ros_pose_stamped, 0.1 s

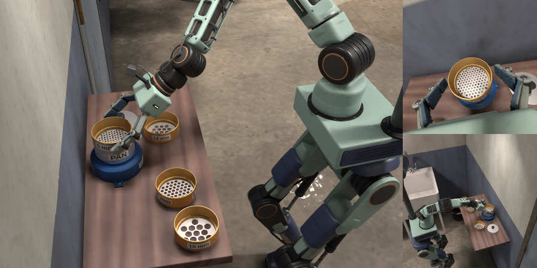R 638 -49 964, 76 3 -65, 4 -100 0, 127. Camera 628 863 1748, -18 -72 -67, -97 25 0
pose: {position: {x: 0.6382, y: -0.0488, z: 0.9641}, orientation: {x: -0.909, y: -0.017, z: -0.416, w: 0.008}}
gripper: {position: 0.1269}

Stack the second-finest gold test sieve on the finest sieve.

pose: {position: {x: 0.6381, y: -0.0488, z: 0.9644}, orientation: {x: -0.909, y: -0.017, z: -0.416, w: 0.008}}
gripper: {position: 0.1297}
